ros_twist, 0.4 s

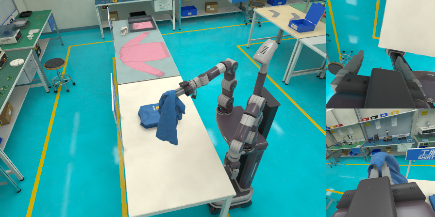R 530 1 652, 95 24 -19, 25 -97 0, 11. L 272 391 318, 0 0 -100, 0 -100 0, 94. Base. Camera 780 1105 1536, -12 -74 -66, -98 20 -4

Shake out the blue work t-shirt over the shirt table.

right_twist: {linear: {x: 0.003, y: 0.003, z: 0.159}, angular: {x: 0.00, y: 0.00, z: 0.00}}
right_gripper: {position: 0.006}
left_twist: {linear: {x: 0.000, y: 0.000, z: 0.000}, angular: {x: 0.00, y: 0.00, z: 0.00}}
left_gripper: {position: 0.094}
cmd_vel: {linear: {x: 0.000, y: 0.000}, angular: {z: 0.000}}
